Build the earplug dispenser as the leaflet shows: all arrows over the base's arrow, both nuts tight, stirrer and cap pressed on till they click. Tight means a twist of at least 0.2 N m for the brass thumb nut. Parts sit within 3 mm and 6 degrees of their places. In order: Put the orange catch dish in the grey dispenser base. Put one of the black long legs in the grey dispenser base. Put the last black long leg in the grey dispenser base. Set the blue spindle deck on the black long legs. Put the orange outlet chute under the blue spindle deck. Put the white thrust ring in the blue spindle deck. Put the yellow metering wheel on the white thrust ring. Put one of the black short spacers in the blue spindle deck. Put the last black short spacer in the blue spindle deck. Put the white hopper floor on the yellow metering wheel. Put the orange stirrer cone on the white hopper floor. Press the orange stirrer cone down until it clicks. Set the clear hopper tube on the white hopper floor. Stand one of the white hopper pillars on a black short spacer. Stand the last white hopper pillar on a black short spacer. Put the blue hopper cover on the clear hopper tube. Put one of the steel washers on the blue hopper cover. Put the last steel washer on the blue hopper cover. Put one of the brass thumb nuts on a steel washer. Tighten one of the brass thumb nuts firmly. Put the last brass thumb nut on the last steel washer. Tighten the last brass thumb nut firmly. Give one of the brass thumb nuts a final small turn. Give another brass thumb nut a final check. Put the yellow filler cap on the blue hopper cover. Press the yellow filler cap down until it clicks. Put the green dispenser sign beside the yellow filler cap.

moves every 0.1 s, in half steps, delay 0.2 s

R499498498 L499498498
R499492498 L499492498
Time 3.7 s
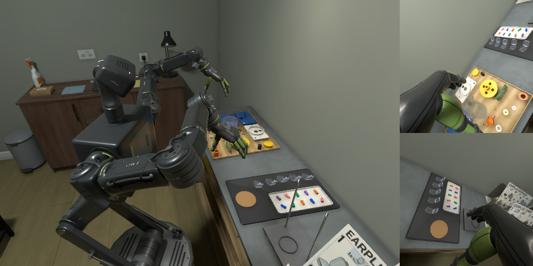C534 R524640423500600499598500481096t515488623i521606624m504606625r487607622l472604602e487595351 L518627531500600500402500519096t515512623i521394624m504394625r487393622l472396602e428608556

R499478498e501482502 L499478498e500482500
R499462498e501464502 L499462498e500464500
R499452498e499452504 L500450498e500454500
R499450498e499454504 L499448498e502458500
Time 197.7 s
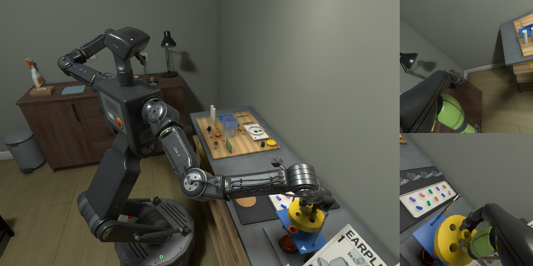C534 R583658368499600499588501548014t515532624i524560625m506562625r490543556l478541551e496635374 L393612617500600500427500432096t515512623i521394624m504394625r487393622l472396602e321594560

R501498504500500498500
R499500504500498498500
R498502502500496498500
R498504502499496496500
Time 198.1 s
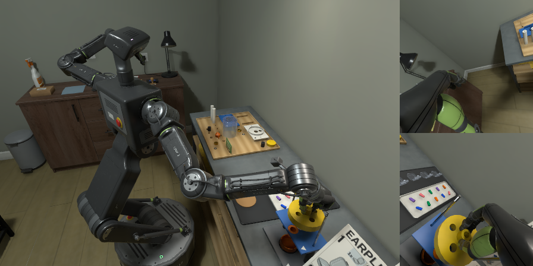C534 R583658369500600499588501548014t515532624i524560625m506562625r490543556l478541551e496635374 L393612617500600500427500432096t515512623i521394624m504394625r487393622l472396602e321594560

R499506504
R499506504500498498500
R500506502
R500506502
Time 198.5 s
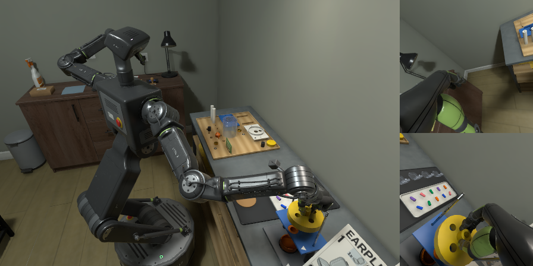C534 R582660369502600499586499550014t515532624i524560625m506562625r490543556l478541551e495637374 L393612617500600500427500432096t515512623i521394624m504394625r487393622l472396602e321594560

R501506504
R501506504
R500504502
hold
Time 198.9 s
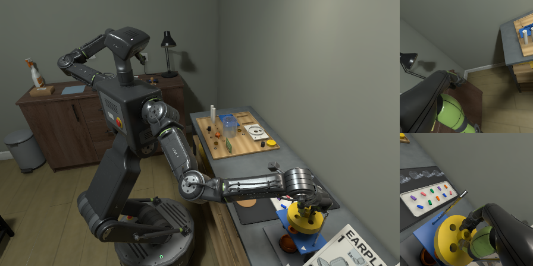C534 R582662369502600499586499550014t515532624i524560625m506562625r490543556l478541551e494637374 L393612617500600500427500432096t515512623i521394624m504394625r487393622l472396602e321594560

hold
R500508502
R500518502
R500528502
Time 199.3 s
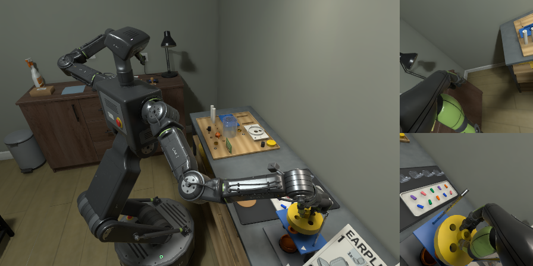C534 R582663369502600499586499550014t515532624i524560625m506562625r490543556l478541551e494638374 L393612617500600500427500432096t515512623i521394624m504394625r487393622l472396602e321594560

R500532502e497518505
R500530502
R501520504
R500508502
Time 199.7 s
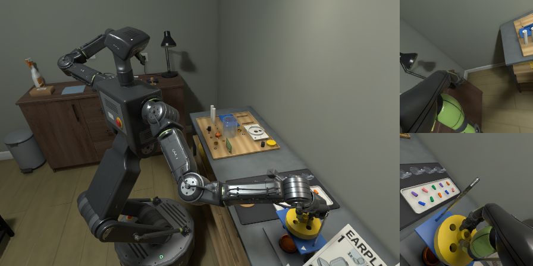C534 R582670369502600499586499551014t515532624i524560625m506562625r490543556l478541551e493641375 L393612617500600500427500432096t515512623i521394624m504394625r487393622l472396602e321594560

R500500502
hold
hold
hold
hold
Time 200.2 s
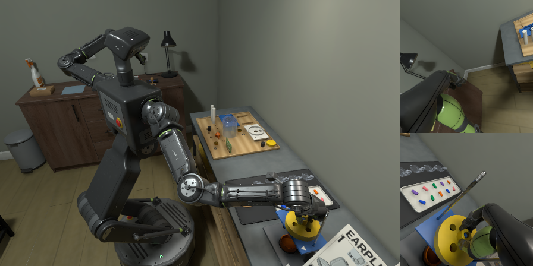C534 R582671369502600499586499550014t515532624i524560625m506562625r490543556l478541551e493641375 L393612617500600500427500432096t515512623i521394624m504394625r487393622l472396602e321594560

hold
R498500502
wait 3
Rt502514496i498492498m500492497
Rt500501500i500499500m500499500
Rt500498500i500502500m500502500
Rt500496500i500504500m500504500
Rt500490499i500511499m500511499r500499502l500499501
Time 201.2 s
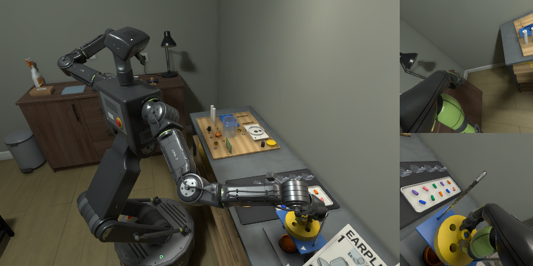C534 R582671369502600499586499550017t515531625i525561626m506563626r490543556l478541551e493641375 L393612617500600500427500432096t515512623i521394624m504394625r487393622l472396602e321594560

Rt500488499i500514499m500513499r500497503l500498505
Rt500492500i499510500m500509500r500498506
Ri499504500m500502500r500499504
Rt501500500i499499500r500500503
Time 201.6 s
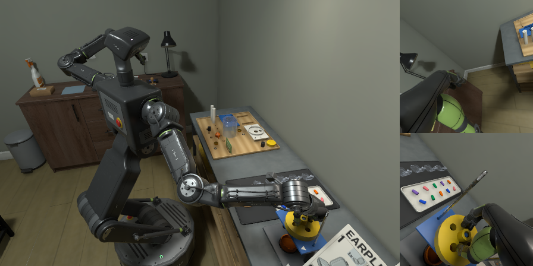C534 R582672369502600499586499550041t514519624i524575625m506576625r490540560l478539555e493641375 L393612617500600500427500432096t515512623i521394624m504394625r487393622l472396602e321594560

Rm500498500r500500502l501500502
Ri500499500r500500502
Rr500500502
Rr500500502l500500502
Rr500500502
R502492502r500500502l500500502
R500482502
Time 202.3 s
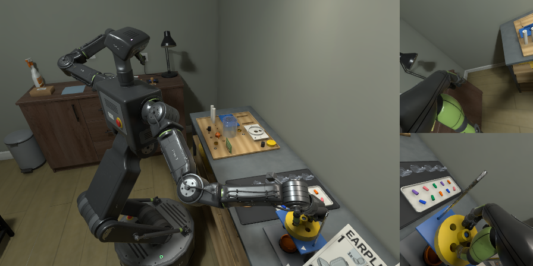C534 R582672369502600499586499550039t515520624i524573625m506574625r490540564l478539559e493641375 L393612617500600500427500432096t515512623i521394624m504394625r487393622l472396602e321594560

R500470502r500500501
R500460502
R501466504
R501482504
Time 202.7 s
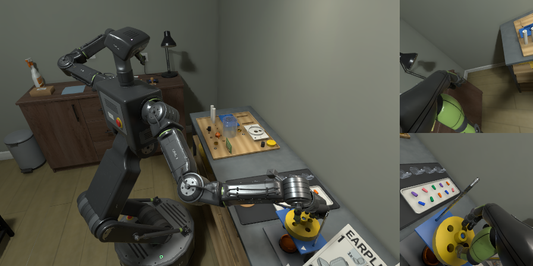C534 R582665369502600499586499550039t515520624i524573625m506574625r490540566l478539560e494639374 L393612617500600500427500432096t515512623i521394624m504394625r487393622l472396602e321594560

hold
hold
hold
R496486501t500503500i500499500m500499500
R490470502t501512498i500494499m500495499r500500498l501500498
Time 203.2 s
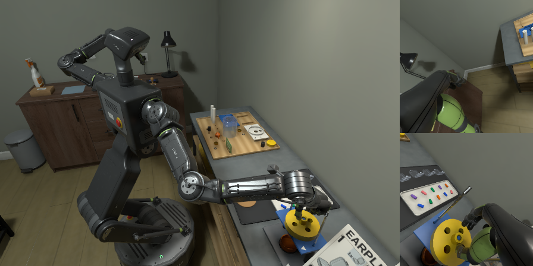C534 R582664369502600499586499550039t515520624i524573625m506574625r490540566l478539560e494638374 L393612617500600500427500432096t515512623i521394624m504394625r487393622l472396602e321594560

R485454505t500505500i500497500m500498500r500500499l501500500
R481440506t501513498i499493499m500493499r500500498l500500498
R479426506t499494502i500503501m500502501r500500501l500500501e506486497
R476414511500500502500t499493501e510484500
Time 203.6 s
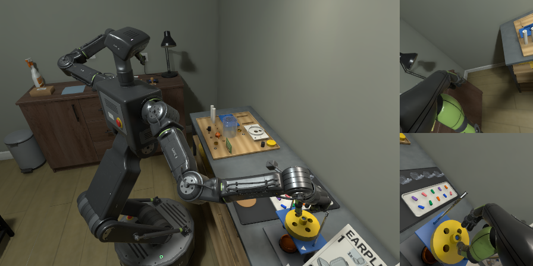C534 R580657369502600499586499550028t516527623i524570625m506571624r490540565l479539559e493636373 L393612617500600500427500432096t515512623i521394624m504394625r487393622l472396602e321594560

R475410527502504502500r500500502
R478414547504506501500
R487442574509510502500
R497474594513514504500
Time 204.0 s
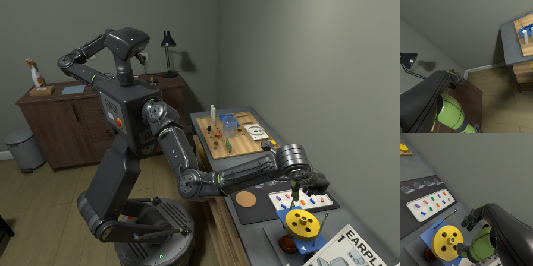C534 R574637374502600501588498548036t515522624i524572626m506572625r490540566l479539560e495633373 L393612617500600500427500432096t515512623i521394624m504394625r487393622l472396602e321594560

R507502602513516504500e497518505
R511518604513516504500e499520506
R511524604514516501500e497518505
R511524604514516501500e499514504
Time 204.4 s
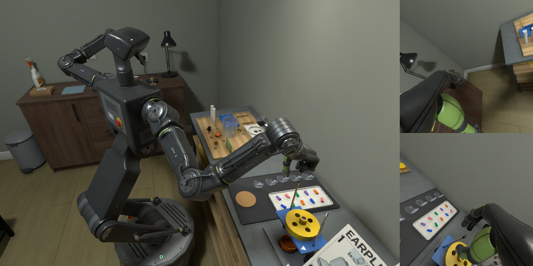C534 R575635395501600509593496538036t515521624i524572626m506572625r490540566l479539560e495635373 L393612617500600500427500432096t515512623i521394624m504394625r487393622l472396602e321594560

R511524604514516501500
R513524603514516501500
R511524604514516501500
R511524604514516501500e520492507
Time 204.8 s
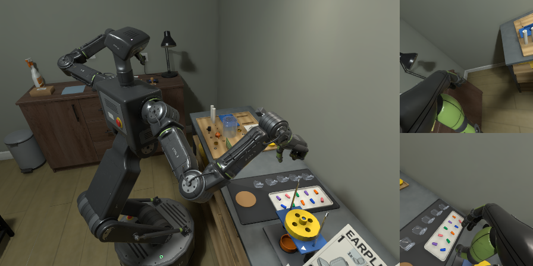C534 R576640415501598518596494527036t515521624i524572626m506572625r490540566l479539560e496636374 L393612617500600500427500432096t515512623i521394624m504394625r487393622l472396602e321594560

R511524604514516501500e526488509
R511524604514516501500e533478512
R511524604514516501500e537470513
R511524604514516501500e544462518
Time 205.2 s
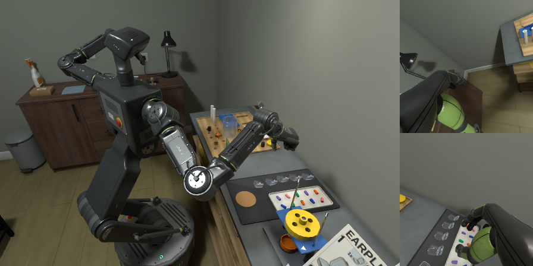C534 R579646437503596528599493515036t515521624i524572626m506572625r490540566l479539560e501633376 L393612617500600500427500432096t515512623i521394624m504394625r487393622l472396602e321594560

R511524604514516501500e551444523
R511522602514516501500e556430530
R511526604514516501500e565424541
R511524604514518501500
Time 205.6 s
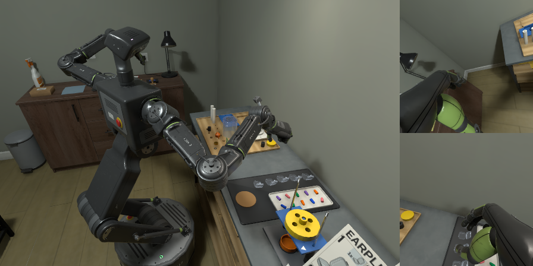C534 R581651460506593537600493502036t515521624i524572626m506572625r490540566l479539560e512621381 L393612617500600500427500432096t515512623i521394624m504394625r487393622l472396602e321594560

R510524608514518501500
R512524606514516501500
R512524606513516502500
R509526602513518504500
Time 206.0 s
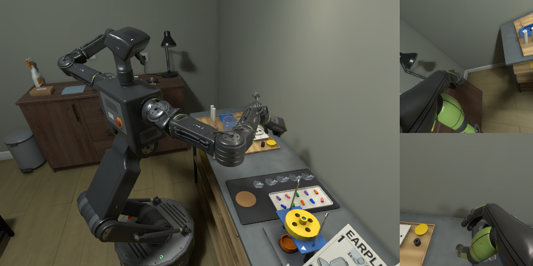C534 R584658486510588546599495488036t515521624i524572626m506572625r490540566l479539560e527607395 L393612617500600500427500432096t515512623i521394624m504394625r487393622l472396602e321594560

R508532600514516501500
R509542594513516502500
R507560580511514502500
R505578560508510501500
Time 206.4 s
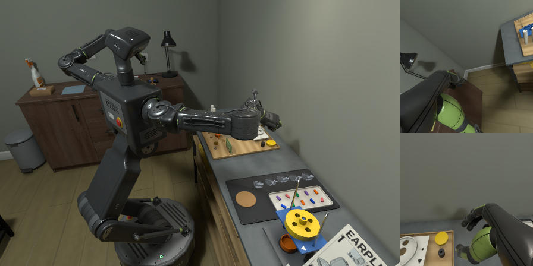C534 R586664505514584552598498478036t515521624i524572626m506572625r490540566l479539560e538603417 L394612617500600500427500432096t515512623i521394624m504394625r487393622l472396602e321594560

R503586536506506499500
R501586516504504499500
R501572504
R498560500
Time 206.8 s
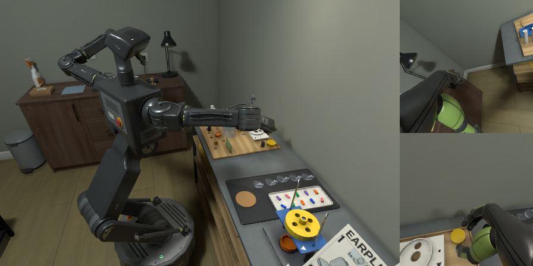C534 R587681518517582555596500471036t515521624i524572626m506572625r490540566l479539560e542612431 L394613618500600500427500432096t515512623i521394624m504394625r487393622l472396602e321594560

R498542498
R498530498e498526502
R500514498
hold
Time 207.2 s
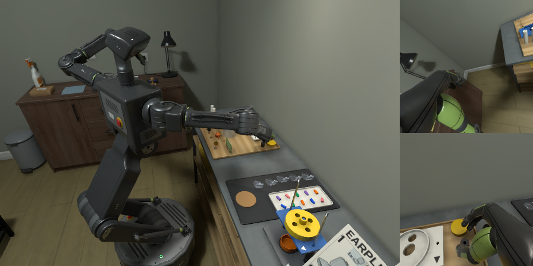C534 R587693518517582555596500471036t515521624i524572626m506572625r490540566l479539560e542618433 L394613617500600500427500432096t515512623i521394624m504394625r487393622l472396602e321594560

hold
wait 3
R499498496
R499498494
hold
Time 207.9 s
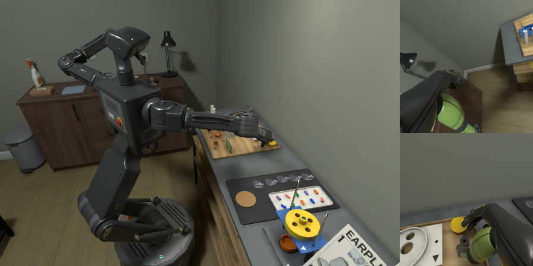C534 R587694518517582555596500471036t515521624i524572626m506572625r490540566l479539560e542619433 L394613617500600500427500432096t515512623i521394624m504394625r487393622l472396602e321594560

hold
hold
R500508498
R500520498
R500528500
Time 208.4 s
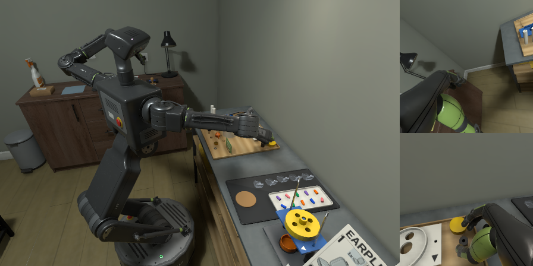C534 R587694518517582555596500471036t515521624i524572626m506572625r490540566l479539560e542619433 L394613617500600500427500432096t515512623i521394624m504394625r487393622l472396602e321594560

R500530500
R500526498e496526501
R500518498e498522498
R501508496e497514496
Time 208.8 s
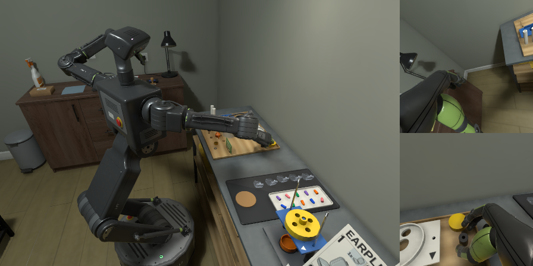C534 R586701518517582555596500471036t515521624i524572626m506572625r490540566l479539560e541624434 L394613617500600500427500432096t515512623i521394624m504394625r487393622l472396602e321594560

Re500502500
hold
hold
R500498500
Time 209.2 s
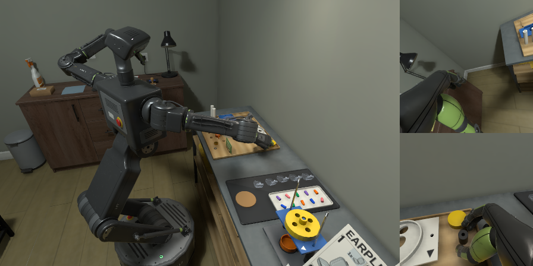C534 R587702517517582555596500471036t515521624i524572626m506572625r490540566l479539560e541625434 L394613617500600500427500432096t515512623i521394624m504394625r487393622l472396602e321595560

hold
Rt500505500i500494500m500495500
hold
Rt500505500i500494500m500495500
Rt500504500i500494500m500495500
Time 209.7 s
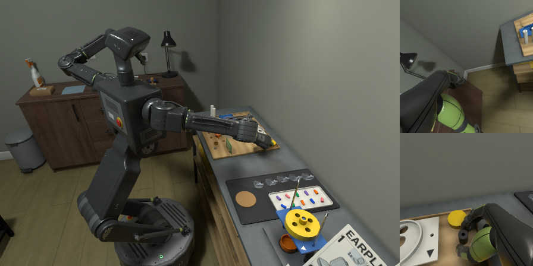C534 R587702518517582555596500471029t515524624i524568626m506569625r490540566l479539560e541625434 L394613617500600500427500432096t515512623i521394624m504394625r487393622l472396602e321595560

Rt500504500i500494500m500495500
Rt500504500i500494500m500495500
Rt500504500i500493500m500495500
Rt500499500i500497500m500495500
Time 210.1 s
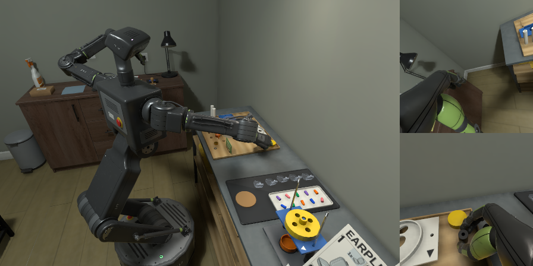C534 R586702518517582555596500471019t515529624i524562626m506563625r490540566l479539560e541625434 L394613617500600500427500432096t515512623i521394624m504394625r487393622l472396602e321595560

Ri500499499m500495500
Rm500494500
Rt500505499i500496499m500499499
Rt501511497i499493498m500498498r500500498l500500499
